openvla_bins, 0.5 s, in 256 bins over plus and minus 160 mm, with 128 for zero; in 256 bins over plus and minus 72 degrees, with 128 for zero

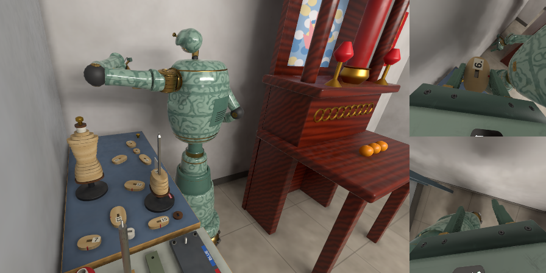R -87 6 1775, -49 65 59, 53 -31 79, 62. L -422 -327 1317, 33 40 86, 85 27 -45, 54. Base. Camera 1485, 8 -91 -42

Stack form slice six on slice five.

128 128 128 128 128 128 144 128 128 128 128 128 128 117 90 153 153
